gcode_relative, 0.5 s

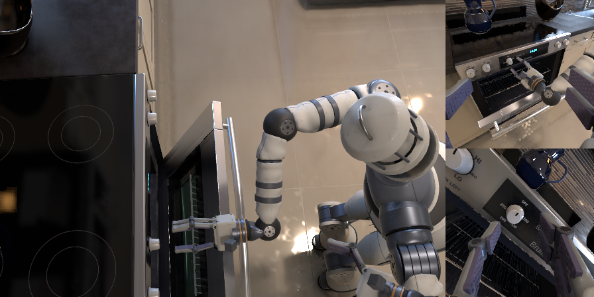R 604 94 876, 100 5 0, 4 -73 69, 54. L 304 245 1086, 83 -47 -29, -50 -87 -3, 120. Camera 527 446 2148, -4 -43 -90, -100 7 1

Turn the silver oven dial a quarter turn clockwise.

T1 G91 G1 X1.6 Y5.9 Z-1.8 A-0.9 B-0.1 C-1.5 S53.9
